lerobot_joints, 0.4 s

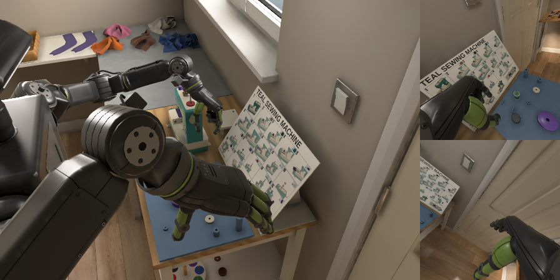R joints 8 117 32 111 -67 82 -146, 360 -335 511, 0 0 -100, 100 0 0, 96, tips 15 -12 123, 21 106 124, 4 106 125, -13 107 122, -28 104 102. L joints 48 52 -34 93 84 -74 1, 516 245 208, -17 -27 -95, -86 50 1, 27, tips 15 -16 124, 16 -73 125, 6 -44 73, -10 -41 65, -21 -39 59. Torso joints 425. Base. Camera 261 -632 930, 22 73 -64, 96 -30 -1
{"right_j1.pos": 8.5, "right_j2.pos": 117.4, "right_j3.pos": 32.3, "right_j4.pos": 111.1, "right_j5.pos": -67.3, "right_j6.pos": 82.3, "right_j7.pos": -146.3, "right_grip.pos": 100, "right_thumb_x.pos": 15.0, "right_thumb_y.pos": -11.9, "right_thumb_z.pos": 123.1, "right_index_x.pos": 21.1, "right_index_y.pos": 105.6, "right_index_z.pos": 124.2, "right_middle_x.pos": 4.0, "right_middle_y.pos": 106.2, "right_middle_z.pos": 125.3, "right_ring_x.pos": -12.5, "right_ring_y.pos": 106.7, "right_ring_z.pos": 121.6, "right_little_x.pos": -28.1, "right_little_y.pos": 104.3, "right_little_z.pos": 102.2, "left_j1.pos": 47.9, "left_j2.pos": 51.7, "left_j3.pos": -34.1, "left_j4.pos": 92.9, "left_j5.pos": 84.1, "left_j6.pos": -74.1, "left_j7.pos": 1.3, "left_grip.pos": 28, "left_thumb_x.pos": 15.2, "left_thumb_y.pos": -16.2, "left_thumb_z.pos": 124.5, "left_index_x.pos": 15.7, "left_index_y.pos": -72.5, "left_index_z.pos": 125.0, "left_middle_x.pos": 6.1, "left_middle_y.pos": -43.6, "left_middle_z.pos": 73.1, "left_ring_x.pos": -9.7, "left_ring_y.pos": -40.5, "left_ring_z.pos": 65.2, "left_little_x.pos": -21.2, "left_little_y.pos": -39.4, "left_little_z.pos": 58.7, "t1.pos": 424.7, "forward.pos": 0.0, "left.pos": 0.0, "turn_left.pos": 0.0}

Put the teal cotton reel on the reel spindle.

{"right_j1.pos": 8.6, "right_j2.pos": 117.4, "right_j3.pos": 32.3, "right_j4.pos": 111.1, "right_j5.pos": -67.3, "right_j6.pos": 82.4, "right_j7.pos": -146.2, "right_grip.pos": 100, "right_thumb_x.pos": 14.9, "right_thumb_y.pos": -11.9, "right_thumb_z.pos": 123.1, "right_index_x.pos": 21.1, "right_index_y.pos": 105.6, "right_index_z.pos": 124.3, "right_middle_x.pos": 3.9, "right_middle_y.pos": 106.2, "right_middle_z.pos": 125.3, "right_ring_x.pos": -12.6, "right_ring_y.pos": 106.7, "right_ring_z.pos": 121.6, "right_little_x.pos": -28.2, "right_little_y.pos": 104.3, "right_little_z.pos": 102.2, "left_j1.pos": 43.9, "left_j2.pos": 43.4, "left_j3.pos": -39.4, "left_j4.pos": 93.7, "left_j5.pos": 74.1, "left_j6.pos": -66.8, "left_j7.pos": 7.1, "left_grip.pos": 28, "left_thumb_x.pos": 15.3, "left_thumb_y.pos": -17.6, "left_thumb_z.pos": 124.4, "left_index_x.pos": 15.1, "left_index_y.pos": -76.0, "left_index_z.pos": 125.4, "left_middle_x.pos": 6.1, "left_middle_y.pos": -43.6, "left_middle_z.pos": 74.1, "left_ring_x.pos": -9.7, "left_ring_y.pos": -40.9, "left_ring_z.pos": 65.8, "left_little_x.pos": -21.1, "left_little_y.pos": -39.4, "left_little_z.pos": 60.1, "t1.pos": 424.7, "forward.pos": 0.0, "left.pos": 0.0, "turn_left.pos": 0.0}
